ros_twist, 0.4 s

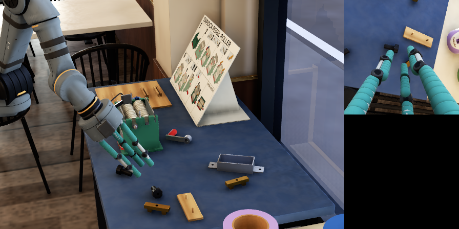R 531 -224 109, 55 -11 -83, 73 -41 54, 35. Base. Camera 317 -1519 880, 21 88 -43, 97 -24 -4

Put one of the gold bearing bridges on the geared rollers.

twist: {linear: {x: 0.017, y: -0.113, z: -0.098}, angular: {x: -0.38, y: -0.21, z: -0.31}}
gripper: {position: 0.035}
cmd_vel: {linear: {x: 0.000, y: 0.000}, angular: {z: 0.000}}
